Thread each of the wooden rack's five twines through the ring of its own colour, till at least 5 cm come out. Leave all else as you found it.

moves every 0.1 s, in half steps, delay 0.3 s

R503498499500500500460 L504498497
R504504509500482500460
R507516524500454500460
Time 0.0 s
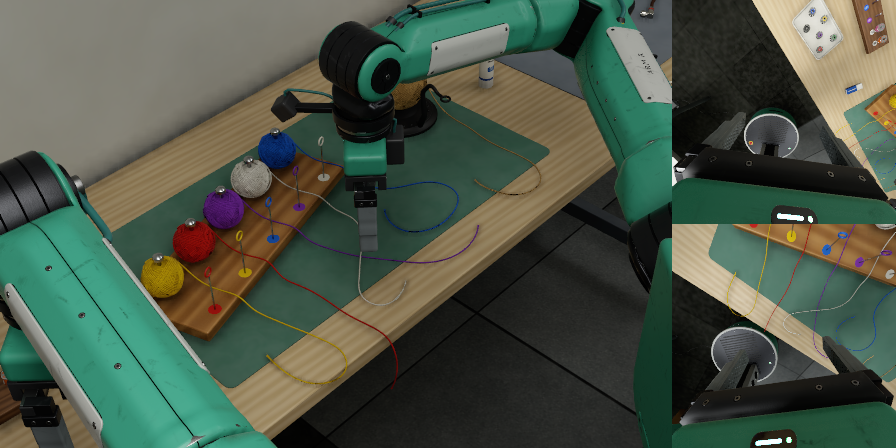C542 R500702487499600500501500600110e574668540 L440667384500600500500500600110e499627314

R509524537500436500460
R511526542500430500460
R511524542500428500469 L501498498
R512524541500428500500
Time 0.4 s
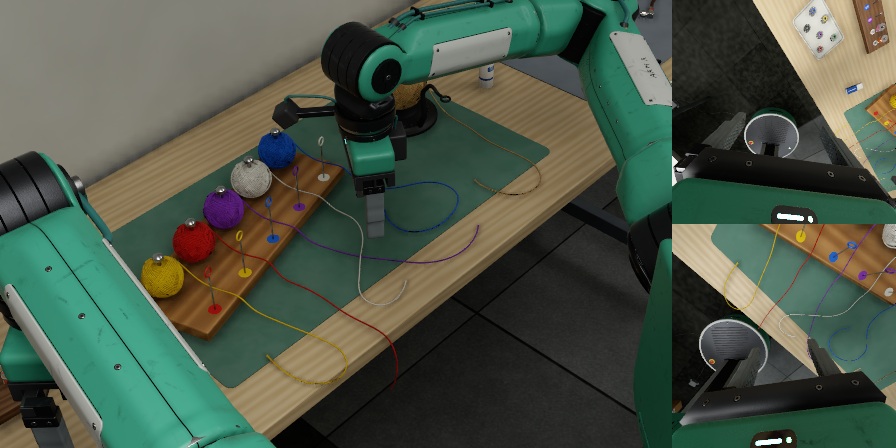C542 R501705490499600499479501598059e575670541 L440667384500600500500500600110e499627314

R512526541500428500500
R513526543500428500500
R512526545501428503500
R513526543501428503500
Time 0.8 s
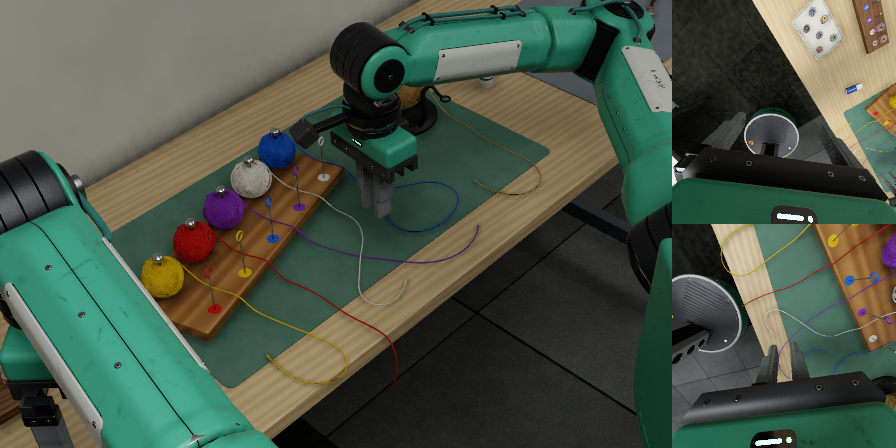C542 R503711500500600499432501574018e582678542 L440667384500600500500500600110e499627314

R513526543500428500500
R513526543500428500500
R513532539502428501500
R511538534502428501500
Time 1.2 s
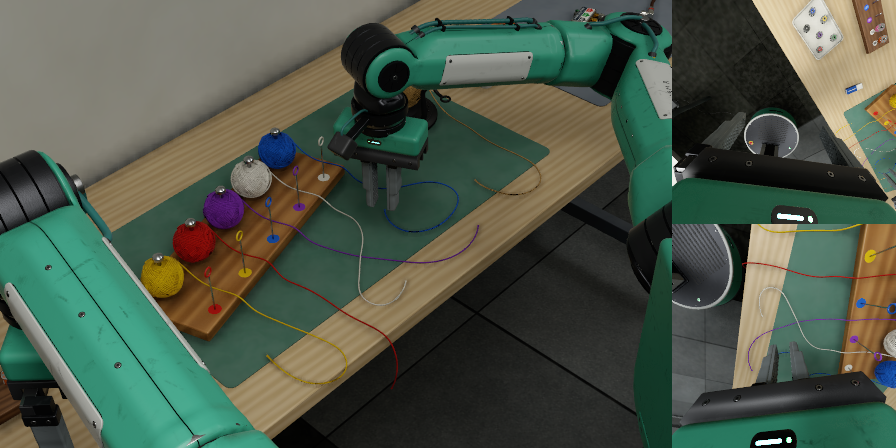C542 R506717510499600499404500529018e589685542 L440667384500600500500500600110e499627314

R511544529500428500500
R511546526500428500500
R509544525502432501500
R508540523502438501500
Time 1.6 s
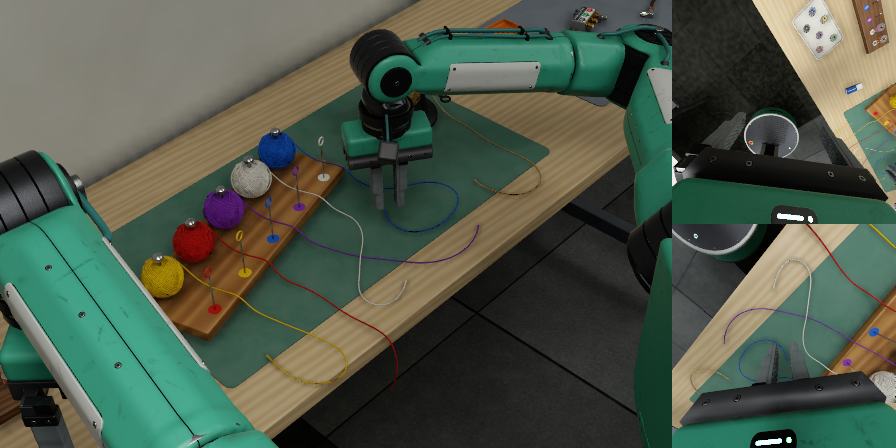C542 R508726519500600499405500470018e596690541 L440667384500600500500500600110e499627314

R507528515502456501500
hold
R503498499500496500500
hold
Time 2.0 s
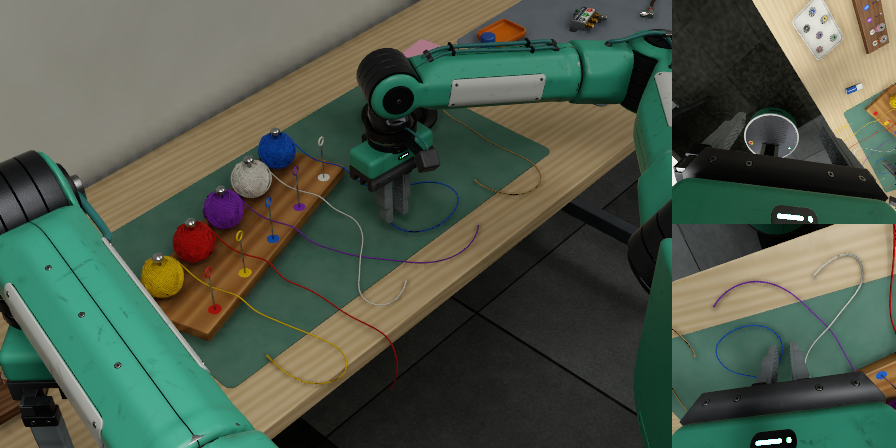C542 R509735524500600500425500434018e600691540 L440667384500600500500500600110e499627314

hold
R503500499
R504502502
R504504502
R504506500
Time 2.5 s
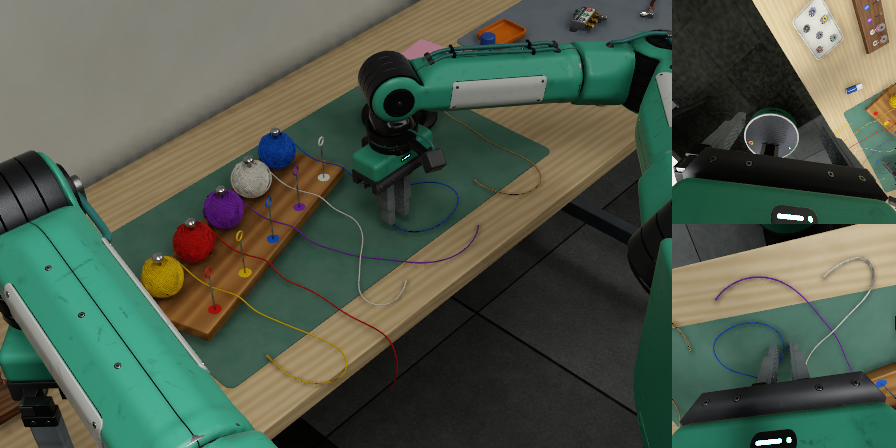C542 R510735524500600500428500431018e600692540 L440667384500600500500500600110e499627314

R504508497
R504508497
R501508498
R501508498
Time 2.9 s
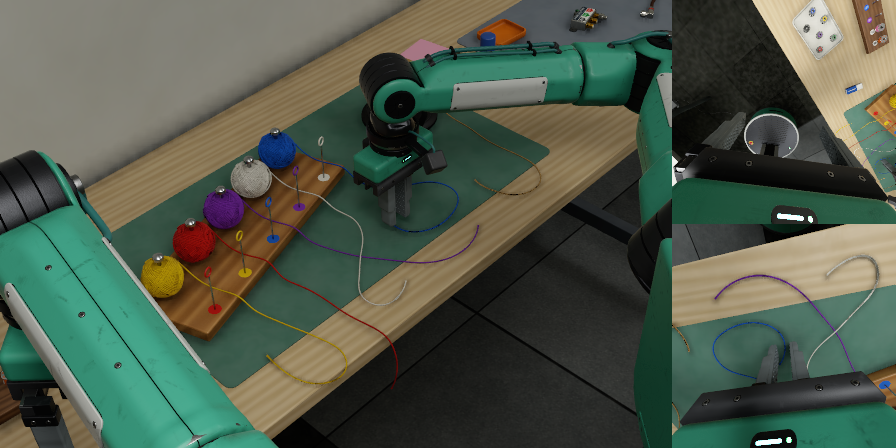C542 R510737525500600500428500431018e601692540 L440667384500600500500500600110e499627314

R501508498
R503508499
R503508499
R504508497
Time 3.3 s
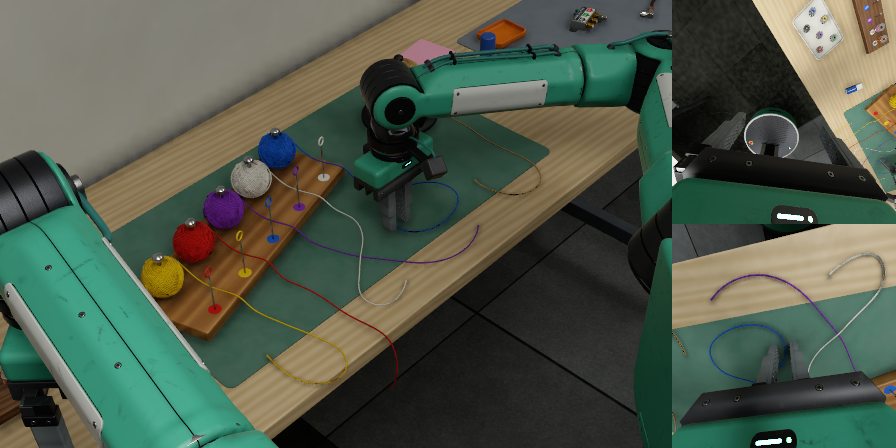C542 R510739525500600500428500431018e601692540 L440667384500600500500500600110e499627314

R501498498
hold
hold
R504498497
